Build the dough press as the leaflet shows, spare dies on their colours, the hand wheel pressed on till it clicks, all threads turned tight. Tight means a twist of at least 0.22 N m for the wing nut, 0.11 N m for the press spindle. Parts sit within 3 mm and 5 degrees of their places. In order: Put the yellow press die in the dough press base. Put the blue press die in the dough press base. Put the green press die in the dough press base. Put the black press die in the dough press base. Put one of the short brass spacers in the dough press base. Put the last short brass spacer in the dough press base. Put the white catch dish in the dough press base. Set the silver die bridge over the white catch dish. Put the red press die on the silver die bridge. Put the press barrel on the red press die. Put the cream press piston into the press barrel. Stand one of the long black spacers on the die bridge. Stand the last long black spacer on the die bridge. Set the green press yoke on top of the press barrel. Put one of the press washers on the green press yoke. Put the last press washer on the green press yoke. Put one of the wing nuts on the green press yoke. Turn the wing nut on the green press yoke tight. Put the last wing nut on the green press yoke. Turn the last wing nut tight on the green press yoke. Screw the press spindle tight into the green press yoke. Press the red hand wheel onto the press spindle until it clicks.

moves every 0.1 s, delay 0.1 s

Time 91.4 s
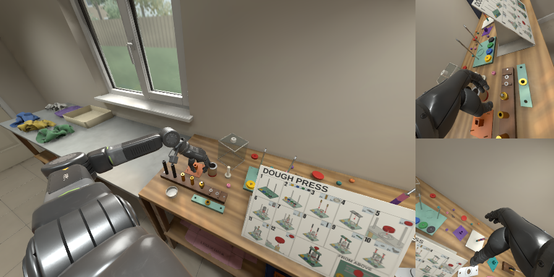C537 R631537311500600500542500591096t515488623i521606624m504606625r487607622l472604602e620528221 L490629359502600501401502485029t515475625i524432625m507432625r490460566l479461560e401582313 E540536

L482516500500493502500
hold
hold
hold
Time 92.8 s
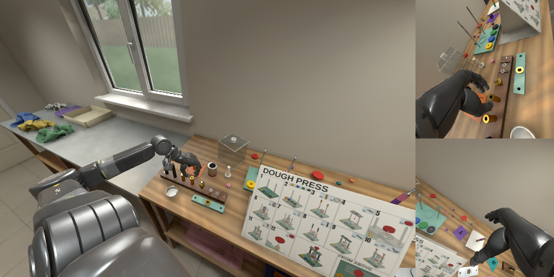C537 R631537311500600500542500591096t515488623i521606624m504606625r487607622l472604602e620528221 L481637359500600500404500473029t515475625i524432625m507432625r490460566l479461560e399588305 E540536

L502514499
L502512499
L501512499
L501510499500500499500
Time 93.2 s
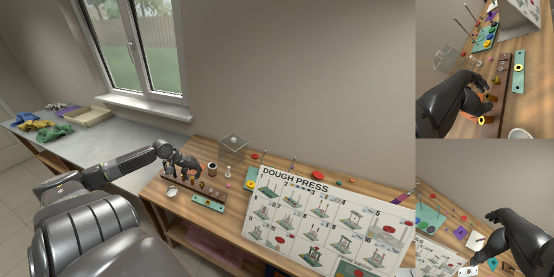C537 R631537311500600500542500591096t515488623i521606624m504606625r487607622l472604602e620528221 L482642359500600500404500473029t515475625i524432625m507432625r490460566l479461560e399590305 E540536

hold
L500501499
L500499499
hold
hold
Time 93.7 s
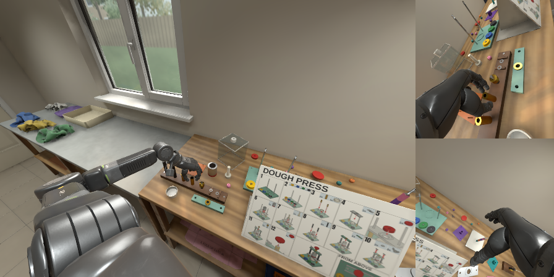C537 R631537311500600500542500591096t515488623i521606624m504606625r487607622l472604602e620528221 L482645359501600500404501473029t515475625i524432625m507432625r490460566l479461560e400591305 E540536

Lt500494500i500505500m500504501
L500499499500499500500
Lt500494500i500505500m500505500
Lt500495500i500505500m500506500
L501498499t500495500i500505500m500506500
